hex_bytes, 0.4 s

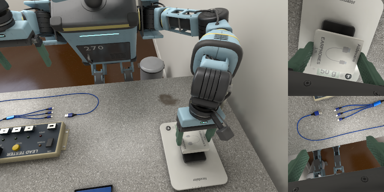R -358 329 405, 0 100 0, -99 0 -12, 110. L 149 476 225, 2 99 -16, -99 0 -13, 80. Camera 1462, 0 77 64, 100 0 0

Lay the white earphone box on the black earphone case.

80080180080080080000081F7E984C80A7FF80B503
